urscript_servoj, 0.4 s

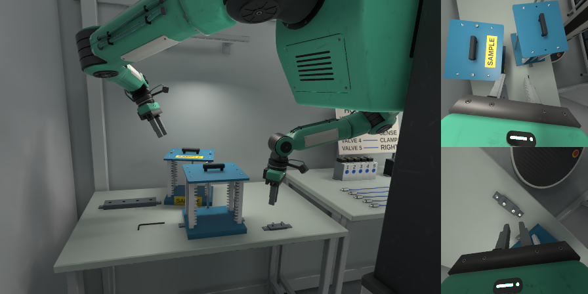R joints 45 28 -92 102 44 -75 39, 415 -59 112, 3 4 -100, -66 75 1, 20. L joints 72 37 -81 57 107 -85 -102, 693 288 322, -22 -41 -88, -88 47 0, 40. Torso joints 893. Base. Camera -314 464 499, 90 -38 -22, -38 -92 3
servoj([0.7904, 0.4835, -1.6108, 1.7755, 0.7660, -1.3026, 0.6782]) # right
rq_move(208) # right
servoj([1.2582, 0.6518, -1.4182, 0.9995, 1.8644, -1.4913, -1.7819]) # left
rq_move(161) # left
set_torso([0.893])
set_base([0.000, 0.000, 0.0000])

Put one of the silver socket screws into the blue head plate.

servoj([0.7728, 0.4341, -1.6664, 1.6315, 0.7815, -1.2208, 0.5590]) # right
set_base([0.000, 0.000, 0.0001])
